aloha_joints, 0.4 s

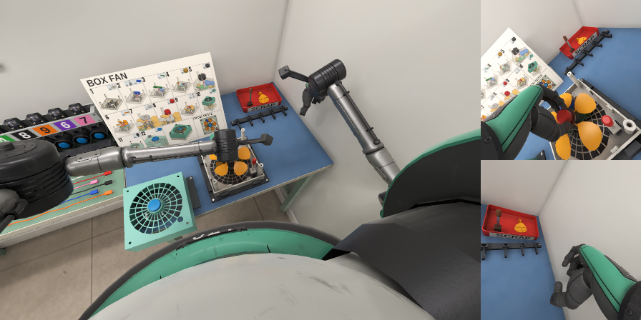R joints 10 33 -6 106 8 -83 47, 491 -363 966, 1 0 -100, 81 -59 0, 20, tips 17 22 106, 17 72 108, 6 43 75, -10 40 66, -21 39 60. L joints 64 14 -100 96 23 -75 92, 413 -74 900, 0 -1 -100, -100 8 0, 23, tips 16 -26 124, 24 -63 125, 6 -64 124, -10 -43 56, -22 -42 51. Torso joints 392. Base. Head -15 59. Camera 71 -17 1435, 49 -13 -86, -26 -97 0
[1.114, 0.251, -1.751, 1.679, 0.408, -1.313, 1.610, 0.24, 0.016, -0.026, 0.124, 0.024, -0.063, 0.125, 0.006, -0.064, 0.124, -0.010, -0.043, 0.056, -0.022, -0.042, 0.051, 0.174, 0.572, -0.106, 1.842, 0.137, -1.452, 0.823, 0.21, 0.017, 0.022, 0.106, 0.017, 0.072, 0.108, 0.006, 0.043, 0.075, -0.010, 0.040, 0.066, -0.021, 0.039, 0.060, 0.392, 0.000, 0.000, 0.000, -0.261, 1.024]

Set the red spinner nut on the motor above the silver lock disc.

[1.329, 0.383, -1.939, 1.681, 0.756, -0.622, 0.825, 0.08, 0.017, -0.052, 0.115, 0.022, -0.050, 0.121, 0.006, -0.054, 0.120, -0.010, -0.042, 0.056, -0.022, -0.042, 0.050, 0.174, 0.573, -0.105, 1.843, 0.138, -1.452, 0.822, 0.21, 0.016, 0.022, 0.106, 0.016, 0.072, 0.107, 0.006, 0.043, 0.074, -0.010, 0.040, 0.065, -0.022, 0.039, 0.059, 0.392, 0.000, 0.000, 0.000, -0.261, 1.024]
